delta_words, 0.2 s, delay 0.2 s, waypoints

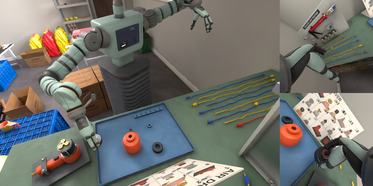R -224 464 290, 1 100 0, 49 -1 -87, 48, tips 13 8 104, 20 69 105, 6 69 105. L 310 247 813, 0 100 0, -68 0 74, 81, tips 13 10 103, 18 -89 104, 3 -90 105. Base. Camera 609, -6 64 77, 100 10 0

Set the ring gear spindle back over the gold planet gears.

R left 90 up 20 ccw 1 close 15t501523496i499488498m500487497 L right 0 tipaway 0 B500501500
